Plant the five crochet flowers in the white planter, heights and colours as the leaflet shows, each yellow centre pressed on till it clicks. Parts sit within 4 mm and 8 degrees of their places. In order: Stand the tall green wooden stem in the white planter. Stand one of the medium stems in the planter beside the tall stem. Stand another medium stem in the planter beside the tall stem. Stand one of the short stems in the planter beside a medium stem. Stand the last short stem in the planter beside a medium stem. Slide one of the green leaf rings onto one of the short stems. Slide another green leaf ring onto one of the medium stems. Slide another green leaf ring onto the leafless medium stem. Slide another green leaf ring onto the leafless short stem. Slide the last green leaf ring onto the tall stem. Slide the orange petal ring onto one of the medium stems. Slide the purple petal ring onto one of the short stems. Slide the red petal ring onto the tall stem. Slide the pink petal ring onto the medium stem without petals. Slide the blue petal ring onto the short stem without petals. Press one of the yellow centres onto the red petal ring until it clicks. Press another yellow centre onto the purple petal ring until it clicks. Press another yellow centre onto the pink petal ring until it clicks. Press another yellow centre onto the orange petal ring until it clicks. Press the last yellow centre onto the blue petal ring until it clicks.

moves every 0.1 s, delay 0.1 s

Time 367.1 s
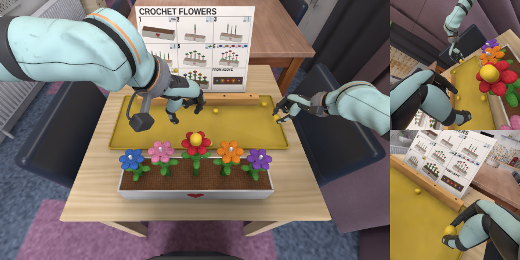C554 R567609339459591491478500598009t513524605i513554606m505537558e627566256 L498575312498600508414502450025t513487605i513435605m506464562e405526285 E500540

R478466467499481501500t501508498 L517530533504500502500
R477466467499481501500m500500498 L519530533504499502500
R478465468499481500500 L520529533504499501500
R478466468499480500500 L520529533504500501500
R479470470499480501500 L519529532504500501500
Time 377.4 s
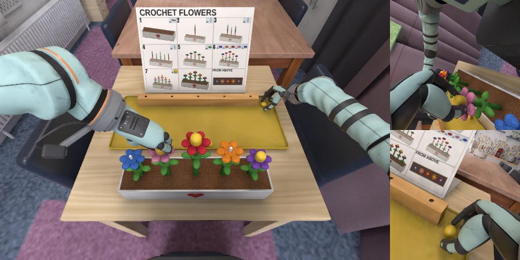C554 R569626370458591499499500600019t513517604i513561605m506536562e606578275 L484578293511597523403504526008t512475604i513446605m506462555e387536272 E500540

L500498499
L500497499
L500497499
hold
hold
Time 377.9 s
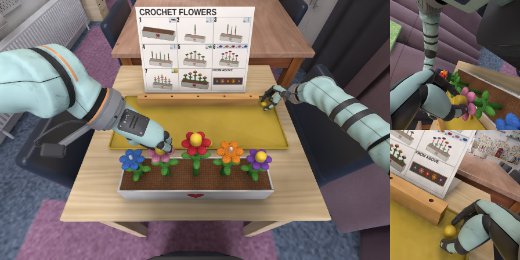C554 R569626369458591499499500600019t513517604i513561605m506536562e606577275 L484577292511597523403504526008t514475604i513446605m506462555e387535272 E500540

L500499499499499500500
L500500499
L500501499
L500502499
L500502499
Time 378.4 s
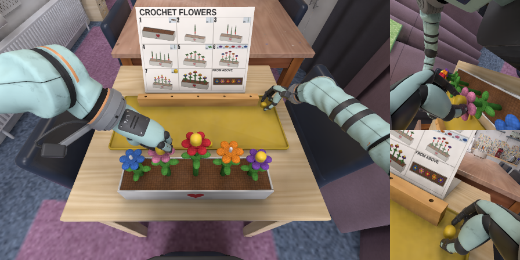C554 R569626369458591499499500600019t513517604i513561605m506536562e606578275 L484578292510597522403505525008t514475604i513446605m506462555e388535272 E500540

L500503499
hold
hold
L500500499
L500498499
L500497500
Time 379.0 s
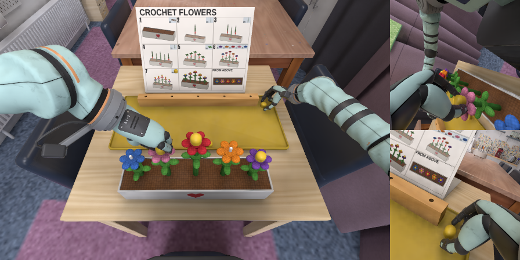C554 R569626370458591499499500600019t513517604i513561605m506536562e606578275 L484578292510597522403504525008t513475604i513446605m506462555e388535272 E500540

L500496499
L500496498500500499500
hold
hold
hold
L500500499500502500500t500496499i500505499
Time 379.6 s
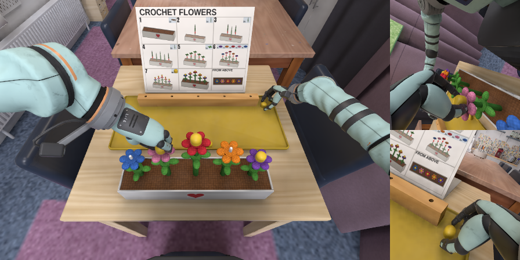C554 R569626369458591499499500600019t513517604i513561605m506536562e607577275 L484577292511597522403505525008t514475604i513446605m506462555e387535272 E500540

L500500499500504500500t500497499i500504499m500500501
L499501499500504500500t500498499i500503499
L499501499500504500500m500501502
Lt500499500m500501502
Li500502500m500500502
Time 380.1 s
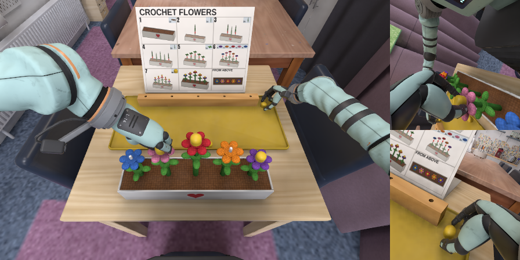C554 R569626369458591499499500600019t513517604i513561605m506536562e606577275 L484578292512597521405505531009t514476604i513446605m506463556e388536272 E500540

Lm500500502
hold
hold
Rt500503500i500498500 Lt500499500
Rt500508500i500492500 L500498499i500501500
Rt500510500i500490500 Lt500501500i500499500
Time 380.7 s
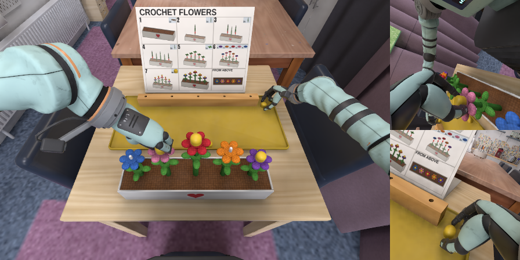C554 R569626369458591499499500600017t513518604i513560605m506536562e606577275 L484578292512597521405505531009t513476604i513446606m506463558e388537273 E500540

Rt500504499i500496499m500500499 L500496499t500501500i500498500
Rt500499500i500499500m499500500 L500492499t500502500i500498500
R500497499t500502499i500496499 L500487500t500503500i500497500
R500492499t501506499i501493499m500500498 L499480503t500506500i500494500
R499486497m500500497 L498476509499499501500t500508500i500491500m500500502
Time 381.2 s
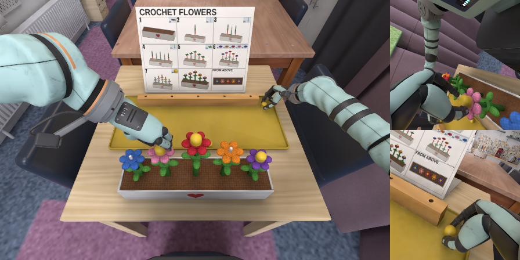C554 R569625369458591499499500600009t513523604i513554605m505536562e606577275 L484574293512597521405505531013t513479604i513442606m506463558e388535272 E500540

R496480492500498500500t500506499 L497483524498497501500
R493475485500494500500t500506499i501494498m500500497 L497493539497496501500i500496500m499500503
R489470475500490500500i500493498 L500502545497495502500e516504517
R486467466500487501500m500500497 L505511543497494502500m500500502
R484465462500486501500 L514523532496493502500m500500501
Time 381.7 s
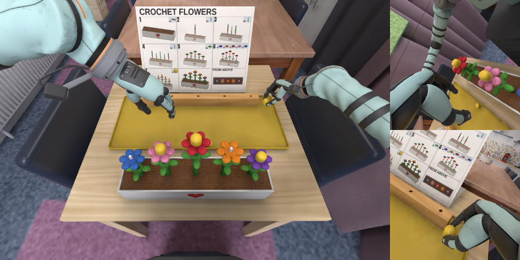C554 R566613361459591495488500599008t513524604i513553605m505536558e613572271 L484569310509598517403504524024t513486604i513434606m505463561e393533277 E500540

R483464462499486501500 L521533520496493502500
R483464462499485501500t501507498m500501498 L525538511496493502500
R483464463499485500500 L526539507497494502500
R483465463499485500500 L527540506497494501500
R483465462499485501500 L527540506497494501500
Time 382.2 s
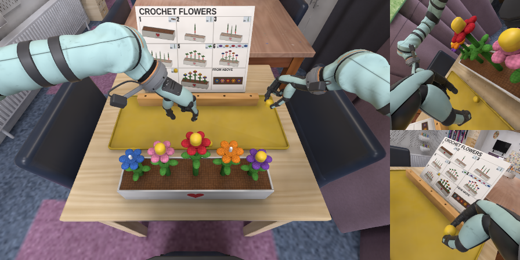C554 R557594340462591485463500593009t513524604i513553605m505537555e622563264 L496588320503600508401502513025t513486604i513434606m505464562e405542288 E500540

R482466462499484501500 L527540505497494501500e529520512
R482466462499483501500 L527540505497494501500
R480470464499483501500 L524536505498495501500
R478475466499482500500 L521532504498496501500
R473478466499484500500 L515523502499497500500
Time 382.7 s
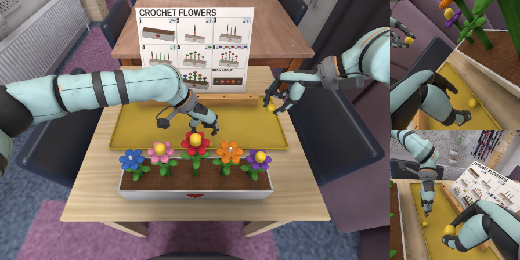C554 R547578321467591474437500578008t513524604i513553605m505537555e626555261 L510610324500600501400500503025t513486604i513434606m505464562e421554294 E500540

R469481464499486501500 L509514501500497500500
R465485463500487501500
R462489463500487500500 L501500498
R462493467499488500500
R465496472499488501500
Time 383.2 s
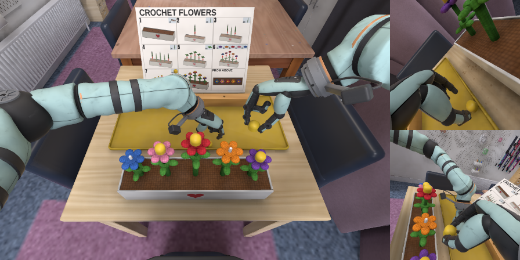C554 R530571301476591467420500559008t513524604i513553605m505537555e622552267 L514616325500600500400500499025t513486604i513434606m505464562e426558295 E500540

R474499480500491501500
R483499487500495501500
R492498493
R498498497500499500500
hold
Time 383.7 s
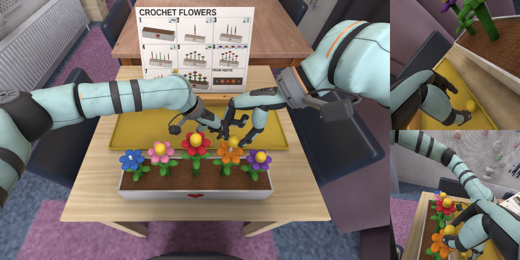C554 R521571293479591464413500550008t513524604i513553605m505537555e616553274 L514616325500600500400500499025t513486604i513434606m505464562e426558295 E500540

hold
hold
hold
R498503499501500500500 L499502499t500499500i500503499
R498507498502500501500 L499507499t500494500i501507499m500500499
R499509498 L499513498t500498500i500503500m500500501
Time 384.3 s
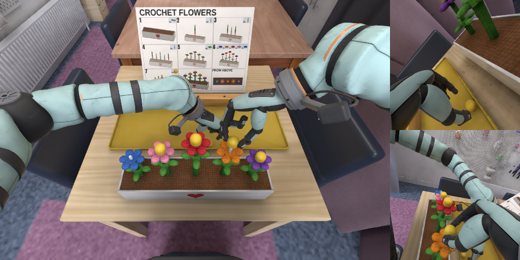C554 R520572293479591465413499550008t513524604i513553605m505537555e616554274 L514617325500600500400500499023t513486604i513436605m505464562e426558295 E500540

R499510499501500500500 L499516498499500500500t500498500i500502500m500500501
R499509499 L499514499i499499500m500500501
R499506499 L499510499
R500505499 L500506499
R500504499 L500503499
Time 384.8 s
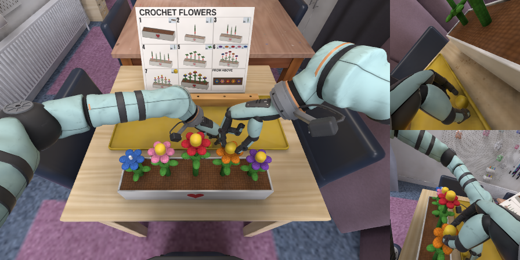C554 R520577293478591465413498550008t513524604i513553605m505537555e616557273 L514625325500600499400500500020t513483604i513438605m505464563e427564294 E500540

R499503499t499506499
R499502499 L499499499
hold
hold
hold
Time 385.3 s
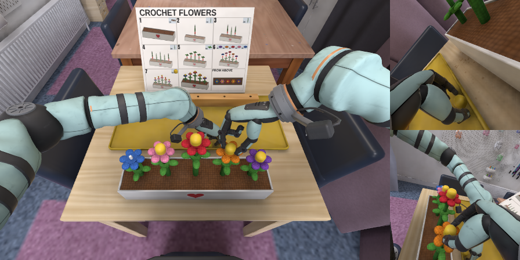C554 R520578294478591466413498550008t513524604i513553605m505537555e617558273 L514626325500600499400500500020t513483604i512438605m505464563e428565294 E500540

R500498499
R499497499
R499496499
hold
hold
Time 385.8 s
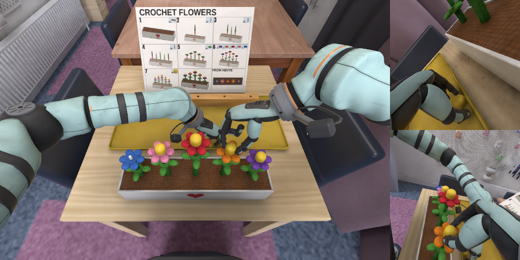C554 R520578293478591465413498550009t512524604i513553605m505537555e616558273 L514626325500600499400500500020t513483604i512438605m505464563e428564294 E500540

hold
R499500498501499500500
R499501497t502507498
R500501498
R500502499
hold
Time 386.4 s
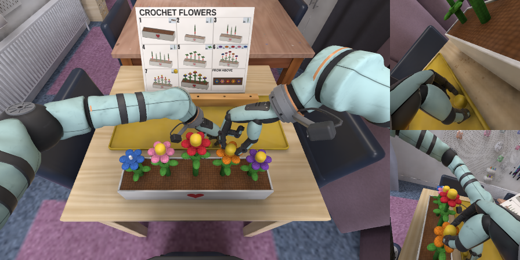C554 R520578293479592466413498549008t512524604i513553605m505537555e617558273 L514626325500600499400500500020t513483604i512438605m505464563e428564294 E500540

R499502499
hold
hold
R500499498
R500497498t499506499
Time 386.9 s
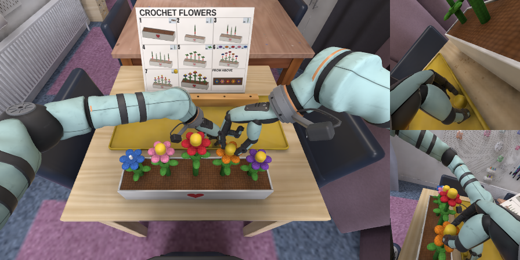C554 R520579293479592466413498549008t513524604i513553605m505537555e617559273 L514626325500600499400500500020t513483604i512438605m505464563e428565294 E500540

R499496499
R499495499
hold
hold
hold
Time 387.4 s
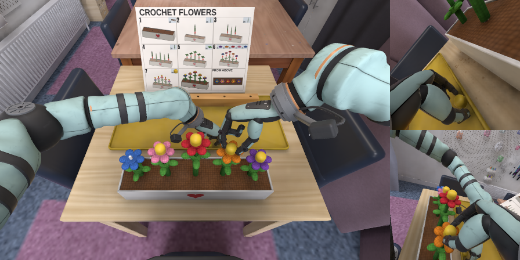C554 R520577293479592466413498549009t512524604i513553605m505537555e617558273 L514626325500600499400500500020t513483604i512438605m505464563e428564294 E500540

R499499499500501500500t502505499i501496499
R499500499500502500500t501504499m500500501
R500501499500503500500t501503499i500497499
Ri500498499m500499502
R499499499500501500500m500499502
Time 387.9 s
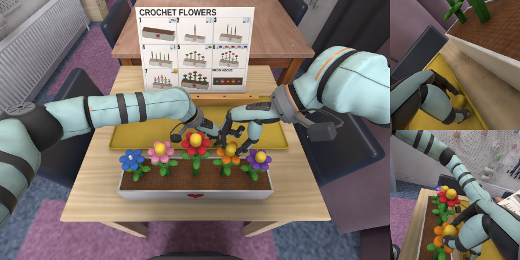C554 R520578293478592467414498552009t512523604i513553605m505537555e617558272 L514626325500600499400500500020t513483604i512438605m505464563e428564294 E500540

Rt500502500i500498500m500500502
Rm500500502
hold
Ri500498500 Lt499497500i500503500
R500498499t500501500i500499500m500500499 Lt499492500i500508500
Rt500499500i500501500 Lt500488500i501512500
R499497499i500502500 Lt500496499i500504499m500500499
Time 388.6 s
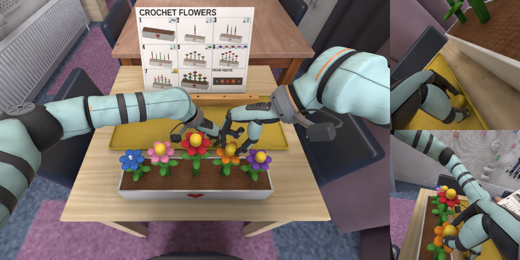C554 R520578293477591467415498552009t512523605i513554606m505536558e617558272 L514626325500600499400500500016t513480605i513441605m505464563e428564294 E500540

R499496499t500498500i500502500 Lt500501500i500501500
R499491499t500497500i500503500 Lt500497499i500505499
R500485500t500494500i500506500m500500501 Lt501493498i501507498m500500497
R505482504501501499500t500492500i500509500m500500502 L499493498
R511485511501503499500 L498487498t501492498i501506498m500500497
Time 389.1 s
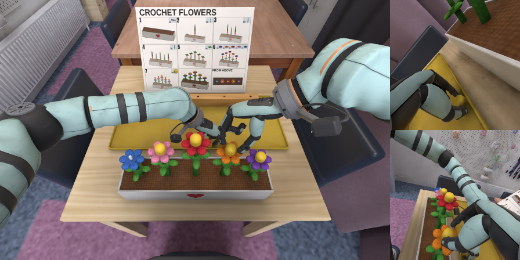C554 R520574293477591467415498552015t512520605i513558606m505537557e617555273 L514626325500600499400500500009t512477604i513446605m505464561e428564294 E500540

R521498521501505498500m500500504 L495479498500501500500i501506499m500500497
R530511530502506497500 L490472497500502500500t501493499
R532516532502507497500 L481466494500503500500m500500497e480479499
R529516529502507498500t501500500 L474462492500504500500e474476496
R521512521502505498500 L470460492500504500500
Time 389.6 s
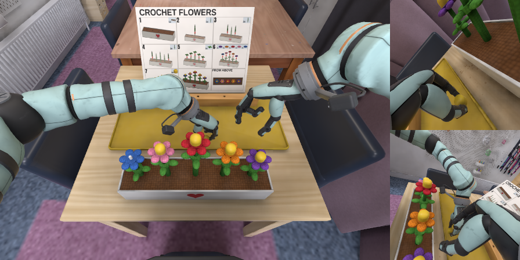C554 R533575306478593471420500560025t512514605i513565606m505536562e621553268 L509613323500600500400500502008t513476604i513446605m505463557e421557294 E500540

R513506512502503498500 L470459492500504500500m500499498
R505502505 L470460492499505500500
R501500500 L470460492499505500500
L470461490499505500500
L469463488499505501500
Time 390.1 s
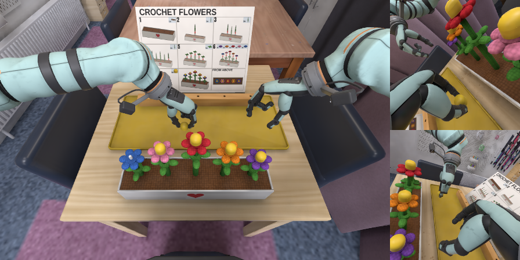C554 R540579313478594474423500564025t513514605i513565606m505536562e623555265 L493592319501600501400500510009t513475604i513446605m505462554e406544288 E500540

L468467482499506501500
L467473475499506500500
L468483468499505500500e473487475
L470493463499505500500
L474501463499504501500
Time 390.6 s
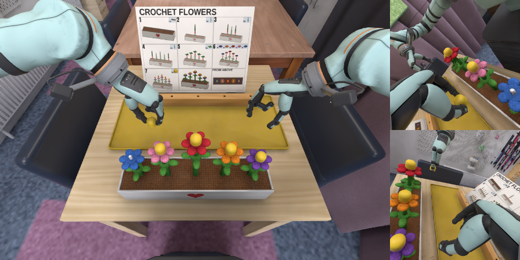C554 R540579313478594474423500564025t513514605i513565606m505536562e623555265 L476577308500600501402500519009t513475604i513446605m505462554e392535276 E500540

L480505467499504501500
L487505475
L492504484499502500500
L497501492
hold
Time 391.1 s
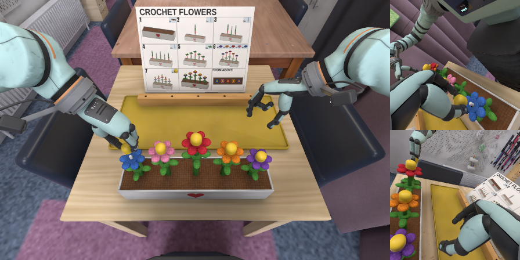C554 R540579313478594474423500564025t513514605i513565606m505536562e623555265 L467579293500600501403500525009t513475604i513446605m505462554e382534265 E500540

L500499499499500500500
hold
L500500499
L500503499
L500507500
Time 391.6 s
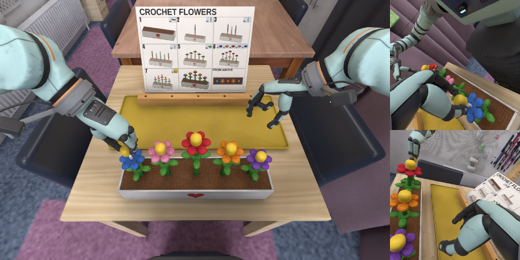C554 R540579313478594474423500564025t513514605i513565606m505536562e623555265 L466579293500600500403500525009t513475604i513446605m505462554e382534264 E500540

L500509500
L500509499
L500508499
L500506499
L499504499
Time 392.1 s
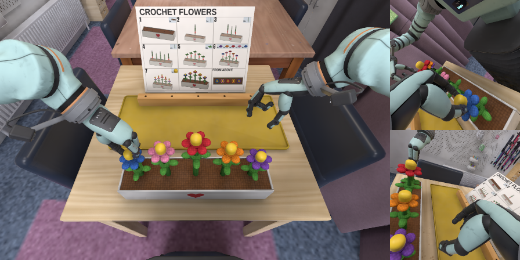C554 R540579313478594474423500564025t513514605i513565606m505536562e623555265 L466584293500600499403500525009t513475604i513446605m505462554e382537265 E500540

L499504499
L500503499
L500502499
L500502499
hold
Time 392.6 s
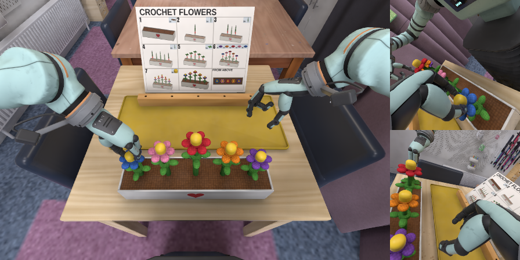C554 R540579313478594474423500564025t513514605i513565606m505536562e623555265 L466587293500600500403500525008t513475604i513446605m505462554e382538265 E500540

L499500499
L499499499
L500497499
L500496499
hold
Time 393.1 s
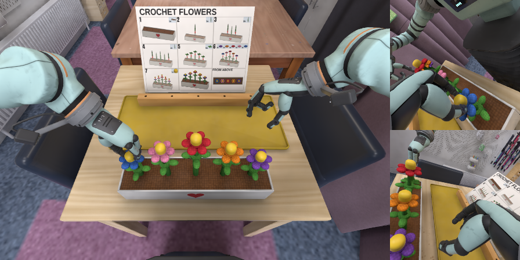C554 R540579313478594474423500564025t513514605i513565606m505536562e623555265 L466586293500600500403500525009t513475604i513446605m505462554e382538265 E500540

hold
hold
L500500499t501496499m500500501
Lt501497499i500505499
L500500499i500504499m500501502
Lt500497499i500503499m500501502
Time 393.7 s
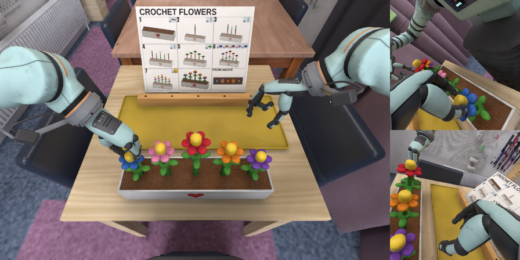C554 R540579313478594474423500564025t513514605i513565606m505536562e623555265 L466586293500600500403500525009t513476604i513446605m505463555e382538265 E500540

Lm500500503
Lt500498500
R500499500 Li500502500m500500501
R500499503 L500498500t500499500i500501500m500500499
R500498508 Lt500500499i500499500
R500498518 L500497499t500501500i500499500
